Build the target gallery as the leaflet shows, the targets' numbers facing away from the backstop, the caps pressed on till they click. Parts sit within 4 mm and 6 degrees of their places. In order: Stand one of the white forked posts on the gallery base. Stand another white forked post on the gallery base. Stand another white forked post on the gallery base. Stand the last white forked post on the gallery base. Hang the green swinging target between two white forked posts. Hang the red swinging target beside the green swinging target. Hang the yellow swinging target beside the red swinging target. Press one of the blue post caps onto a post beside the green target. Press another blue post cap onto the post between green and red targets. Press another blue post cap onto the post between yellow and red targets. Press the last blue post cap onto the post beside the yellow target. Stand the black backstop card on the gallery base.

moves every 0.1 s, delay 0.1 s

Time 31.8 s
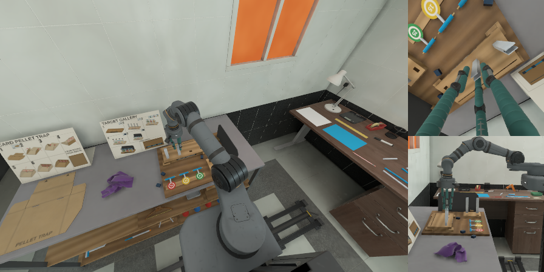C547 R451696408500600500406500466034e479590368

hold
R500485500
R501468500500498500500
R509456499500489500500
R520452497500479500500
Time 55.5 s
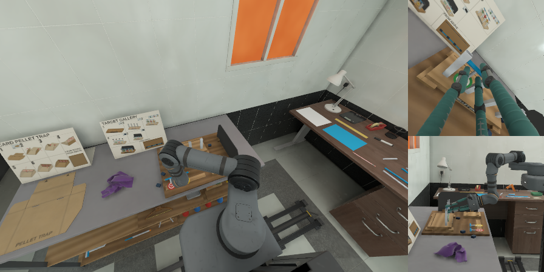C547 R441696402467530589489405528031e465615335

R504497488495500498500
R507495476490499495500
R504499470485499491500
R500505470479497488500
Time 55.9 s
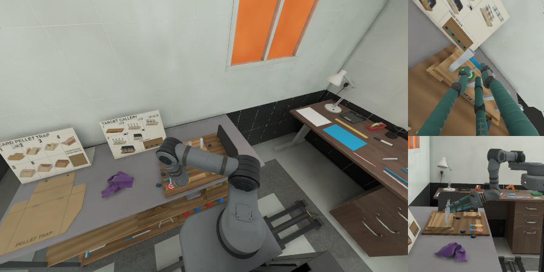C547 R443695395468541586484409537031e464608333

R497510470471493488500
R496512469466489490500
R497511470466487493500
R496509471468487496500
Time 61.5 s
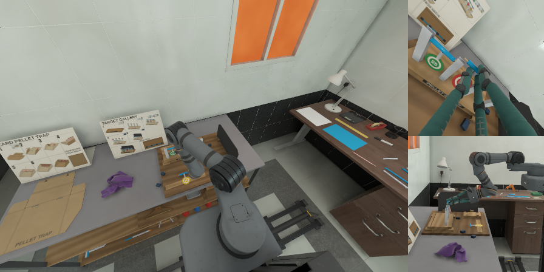C547 R462689410467531589489405529018e466614363

R501505501500500499500
R501507501
R500507500
R500509500499500500500
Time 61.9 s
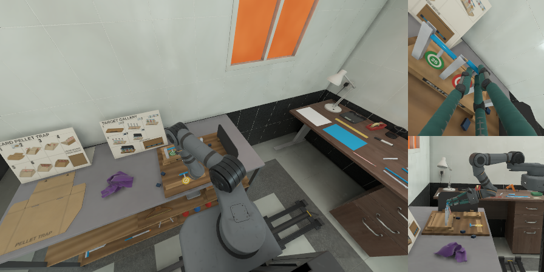C547 R462691410467531589489405529018e467616363

R500511500
R500510500
R500507500
hold
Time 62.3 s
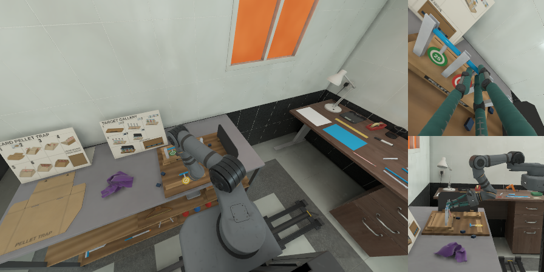C547 R462695410467532589489405530018e467619363

hold
R500500500500500500513
R500500500
hold
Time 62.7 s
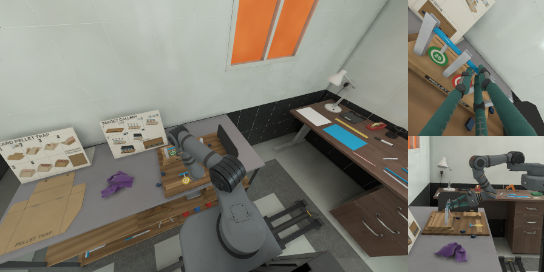C547 R462695410467532589489405530020e467620364

hold
hold
hold
hold
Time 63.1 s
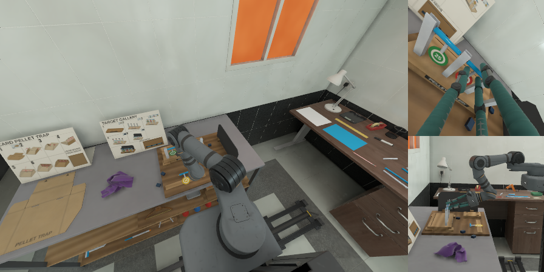C547 R462695410467532589489405530032e467620363

hold
R504498488496500498500
R507496476490500496500
R505499472484500494500
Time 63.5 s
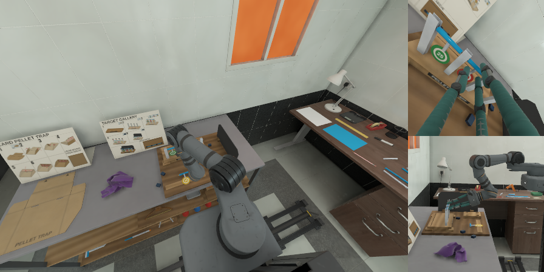C547 R463695406468536587487407534032e466618362

R502504472479501492500
R500507473477501491500
R499509473477500492500e505445486
R499511472477499492500e511446483
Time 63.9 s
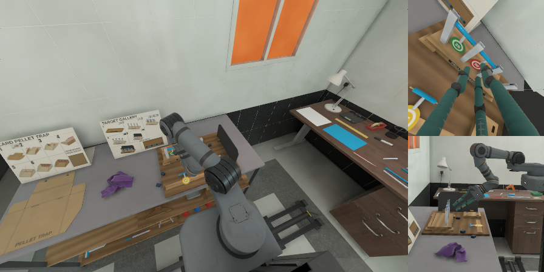C547 R464697394475567570477425563032e464595359

R500512470475499491500e516451487
R497513469472498491500e521454495
R494514469470497494500e526465502
R496515470470497494500
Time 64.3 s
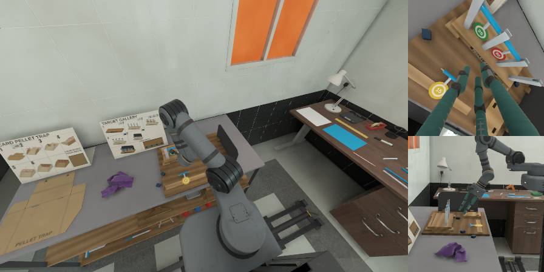C547 R463702383482588544470452583032e469580356

R498516472472498492500
R499517477476500490500
R499518482480500488500
R500516490487500491500
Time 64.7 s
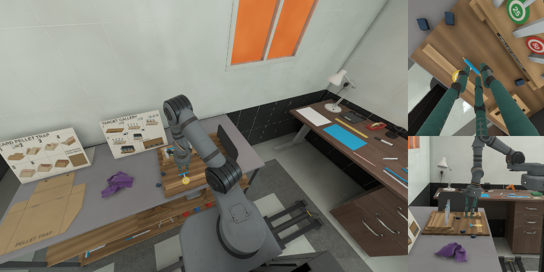C547 R462710371496600505465494594032e472578359

R500512496495500496500
R500507499
hold
R499501500500500500500
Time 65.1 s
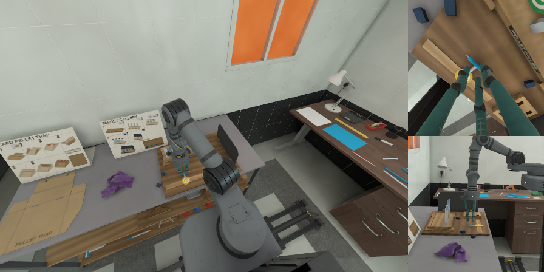C547 R462714370500600500465500594032e470582360

hold
hold
R500506500
R500515500500501500500
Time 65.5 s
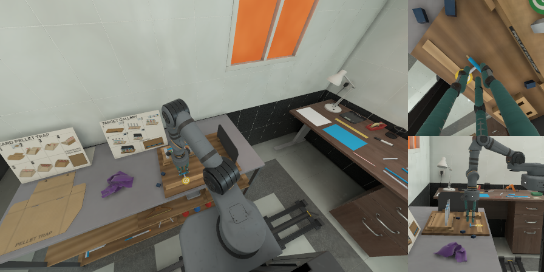C547 R462714370500600500465500594032e470582360

R500519500
R500517500
R500511500
hold
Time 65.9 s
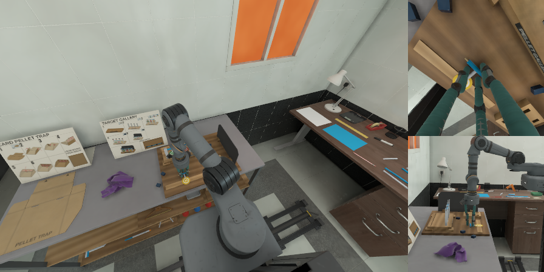C547 R462722369500600500466501594032e468589362

hold
R500500500500500500469
R500500500
hold
hold
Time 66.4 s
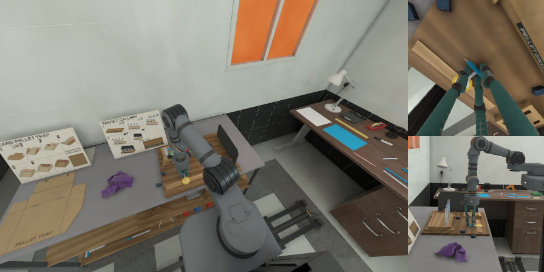C547 R462722370500600500466500594027e468590362

hold
hold
hold
hold
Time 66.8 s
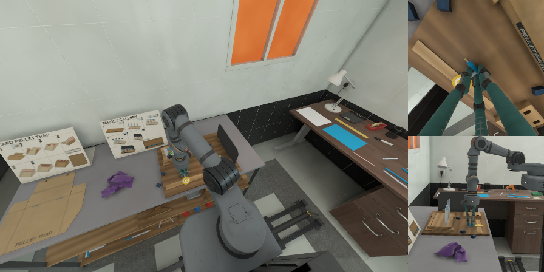C547 R462722370500600500466500594019e468590362

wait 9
R501500500
hold
hold
hold
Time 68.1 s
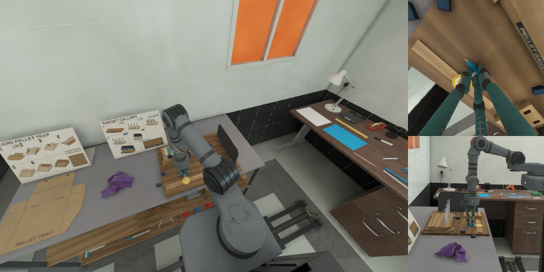C547 R462722370500600500466500594018e468590362

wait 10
R500499500500500501500
R500494501499500508500
R500489502499501515500e535492509
R499485500497501521500
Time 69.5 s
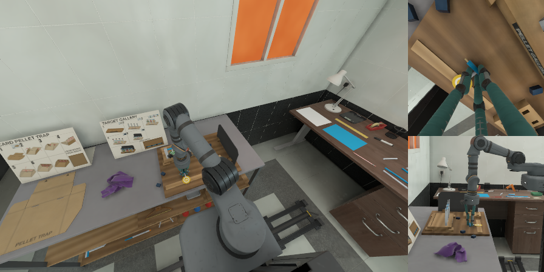C547 R463721372494600502466496594018e473588364

R501483498496501524500
R504484500497502524500
R502486508500503523500
R503486513502505524500
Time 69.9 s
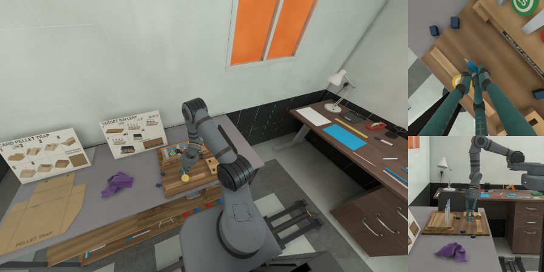C547 R462714372465593500470489595018e487586369

R507485516503506525500e553518521
R510482520507508524500e550518514
R514478527513511518500e539512505
R517476533520514509500e519505493
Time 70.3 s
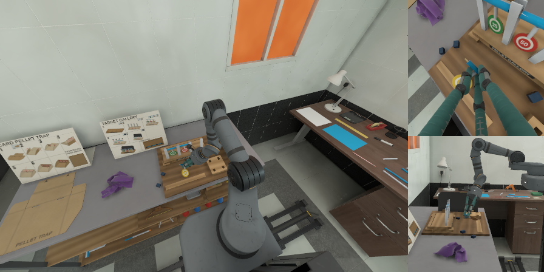C547 R466706381435574516490470595018e511593376

R519477536525515498500
R521478538529514489500
R522480539533512482500
R522480540536510480500
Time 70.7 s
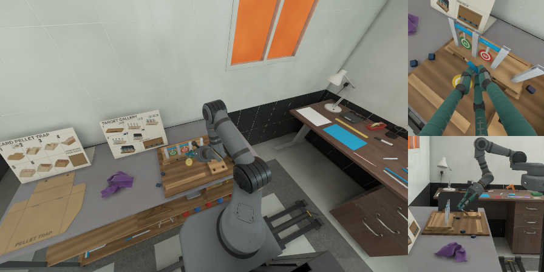C547 R474696395446567551502440580018e508590372

R521480541537508481500
R518483540534506485500
R513489537529504492500
R508495529521502497500e509533490
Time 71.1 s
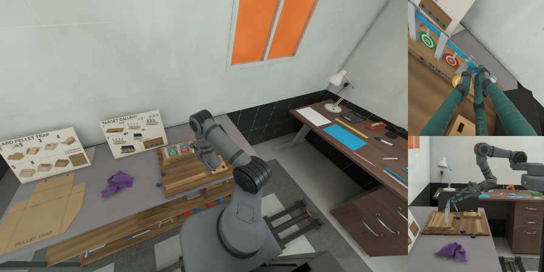C547 R482689411465544583490410543018e495599366

R504500517511501499500
R502501506
Re499501503
R500501501
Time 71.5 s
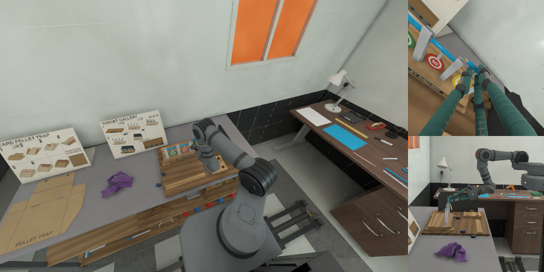C547 R483689418467532589489405530018e497609364

Re499501501
Re498500499
Re500500500
Re499499499
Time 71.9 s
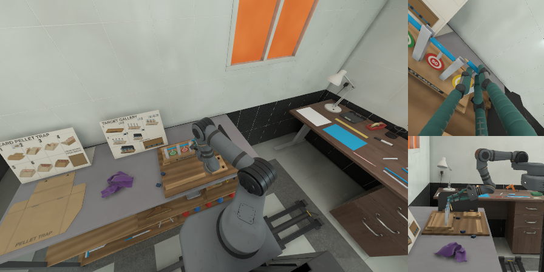C547 R483689418467532589489405530018e497609364

Re500499500
R499499501
Re498498499
Re500499499
Re499499499
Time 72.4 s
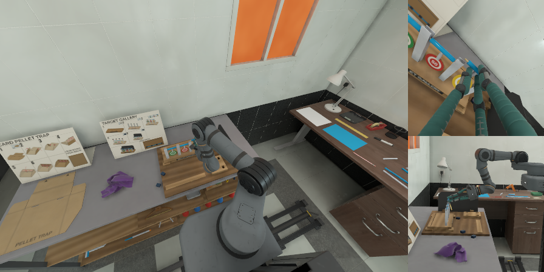C547 R483689418467532589489405530018e497609364

Re500500501
hold
hold
R500502500
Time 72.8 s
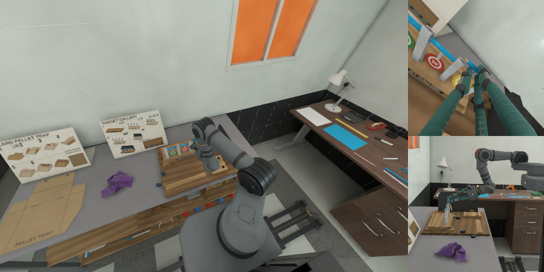C547 R483689418467532589489405530018e497608364

R500505499501501500500
R500506499
R500507499
R500509500
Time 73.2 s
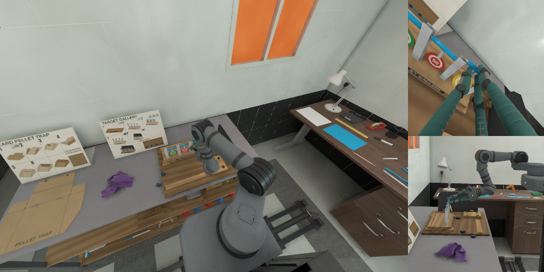C547 R483691418468531589489405529018e496611363

R500511500
R500510500
R500507500
hold
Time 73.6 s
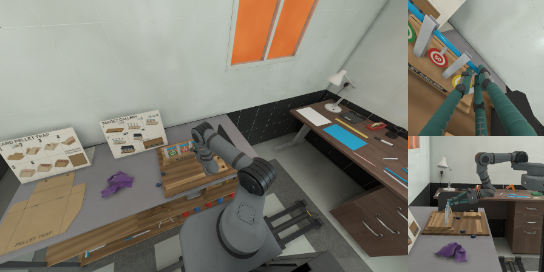C547 R483695418468531589489405529018e496615363

R500501500
hold
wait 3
R500500499
R500501499
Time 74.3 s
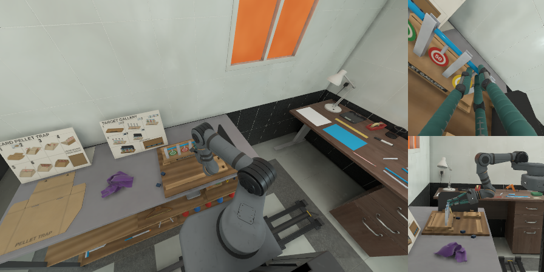C547 R483695418468531589489405529018e496616364

hold
hold
R500501500500500500513
hold
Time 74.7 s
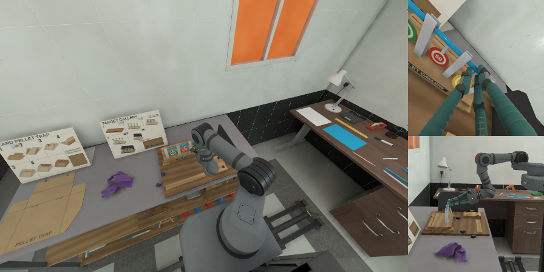C547 R483695417468531589489405529018e496616363

hold
hold
hold
hold
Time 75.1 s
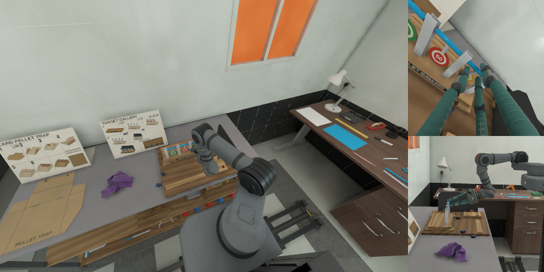C547 R483696417468531589489405529032e496616363

hold
hold
hold
hold
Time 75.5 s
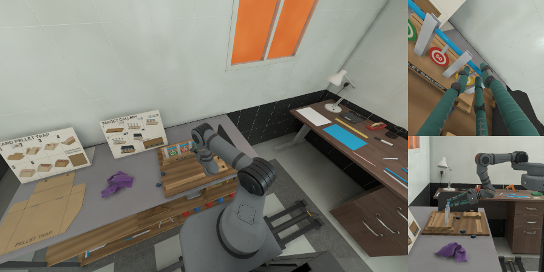C547 R483696417468531589489405529032e496616363

hold
hold
hold
hold
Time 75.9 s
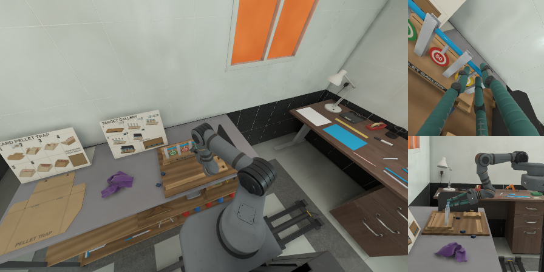C547 R483696417468531589489405529032e496616363

R500497486498496496509
R497495471497492492500
R486498465496487486500
R474503465494482481500
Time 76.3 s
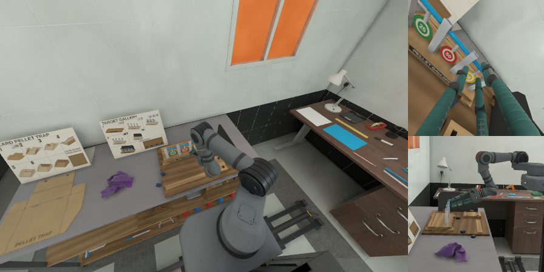C547 R480694408462539584475408531041e493611361

R467507465493479479500
R465508466493479479500
R466507467493479479500
R465507466493478479500e480463488
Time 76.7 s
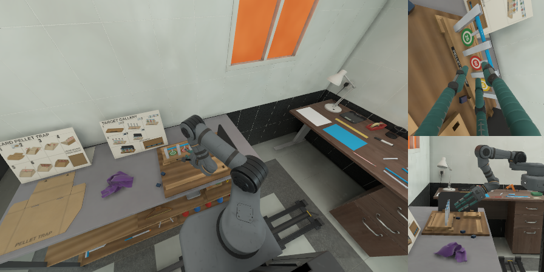C547 R468697394455557568443422527041e485603360

R466509466493478479500e486462478
R467509467493477480500e490464479
R466508467492477480500e486468483
R466509468492477480500
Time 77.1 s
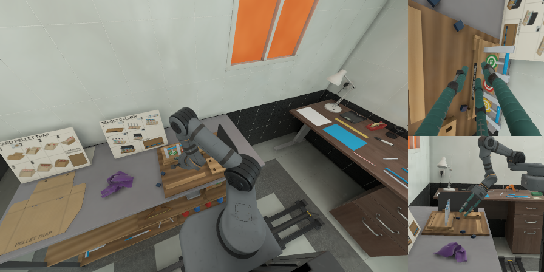C547 R453701381456577547416446510041e477588353

R466510468492477481500
R466510468492477481500
R468510468492477481500
R470509470492479482500
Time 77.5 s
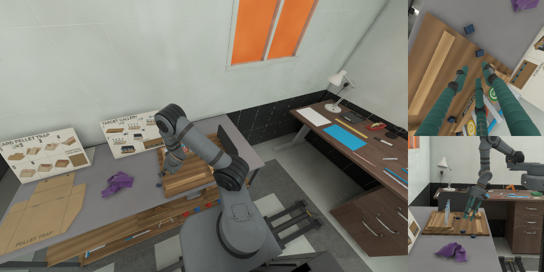C547 R438706367469592523406472482041e467579347

R478508478493488487500
R486507485495497492500
R490505489496501494500
R488504489496502494500
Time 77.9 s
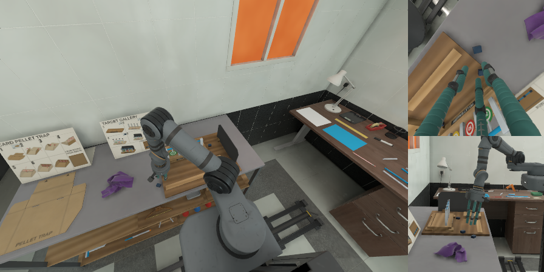C547 R429709358483598511406487470041e457580342

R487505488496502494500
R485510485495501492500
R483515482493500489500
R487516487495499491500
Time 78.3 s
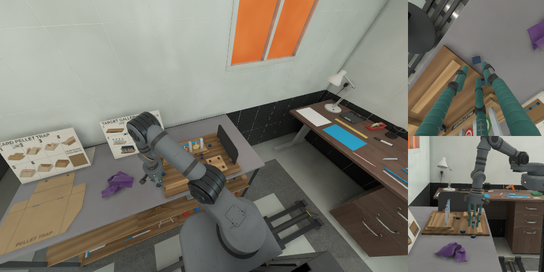C547 R422712352494600503404495472041e445582339

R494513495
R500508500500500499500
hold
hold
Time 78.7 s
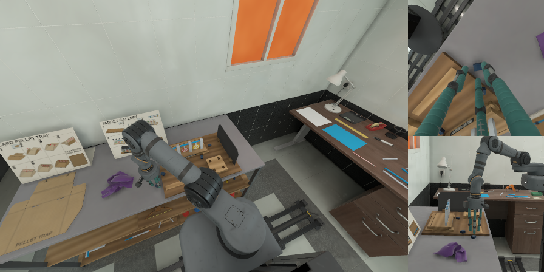C547 R420717350501600499404501471041e439589336

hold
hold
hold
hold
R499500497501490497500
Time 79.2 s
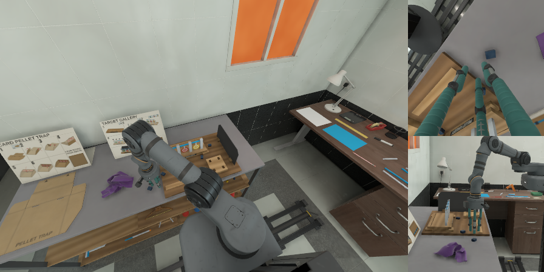C547 R420717350501600500404500471041e439589336

R497500495502480493500
R496499494503477490500
R496499494504476490500
R496499495504475490500
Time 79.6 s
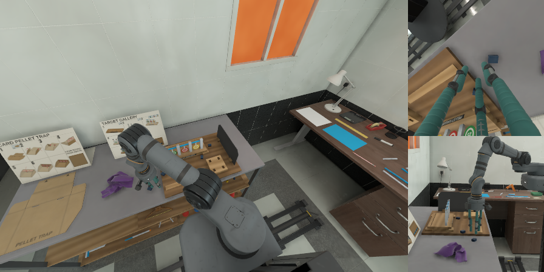C547 R419717348509600503414509450041e436591332

R496500495503476490500
R496499495503476490500
R496499495504476490500
R496499494504476491500
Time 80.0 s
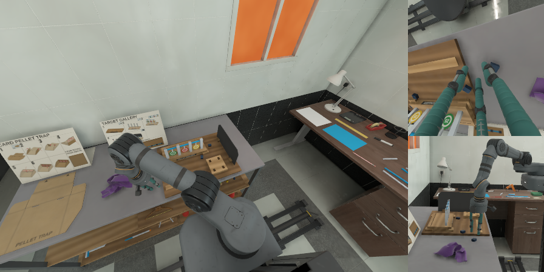C547 R417716346522596515445525420041e429595321

R496499494503476491500
R496499495503475490500
R496499496504476490500
R495499495504476490500
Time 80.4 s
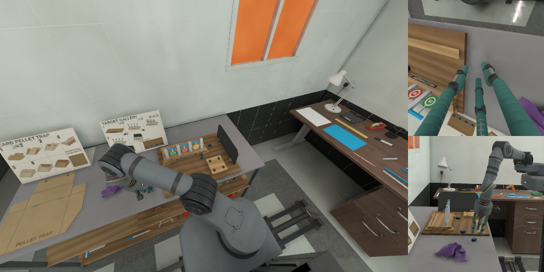C547 R416716344527592527477533409041e425598315

R495498494503476490500
R496498495503476491500
R496499495504476491500
R496499495504476490500
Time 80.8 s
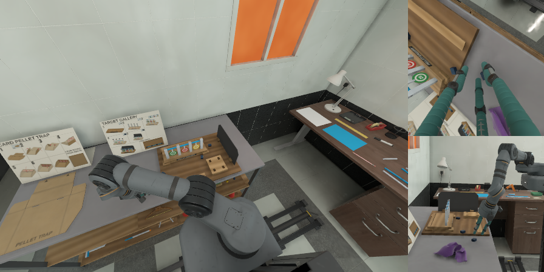C547 R414715342528587541516538409041e422600305

R496498495503476490500
R496498496503475490500
R497499499503476491500
R499502502503478492500
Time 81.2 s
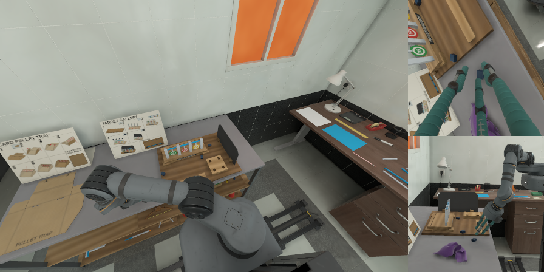C547 R412715340522581555554537424041e420602297

R501504504503481492500
R502506505502489495500
R502507506
hold
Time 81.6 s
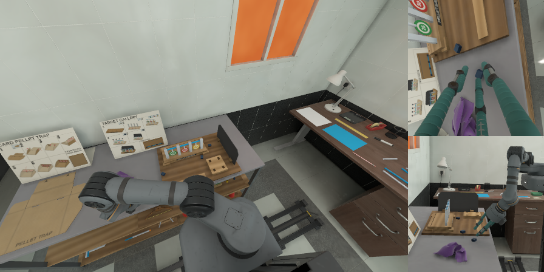C547 R412717342515577563576532443041e420605294

hold
hold
R499500501498509504497
R498499502495518508500
